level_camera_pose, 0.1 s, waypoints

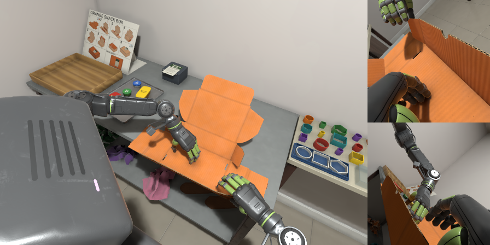R 186 653 331, -33 67 66, -54 -71 45, 62, tips 16 8 124, 21 85 125, 4 85 125, -12 85 121, -28 88 109. L 36 708 513, 2 100 1, -80 1 61, 72, tips 14 -2 124, 20 -89 125, 4 -88 125, -12 -91 121, -27 -90 109. Base. Camera 1564, 4 70 71, 100 -6 0
R547663333467567566446429545062t500500500i500500500m500500500r500500500l500500500 L509677378502600501420501561072t500500500i500500500m500500500r500500500l500500500 B500500500

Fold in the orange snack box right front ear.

R547661345467565568449427545062t500501500 L508681378500600501421500561071t501497500i501500500m500499501l499497499
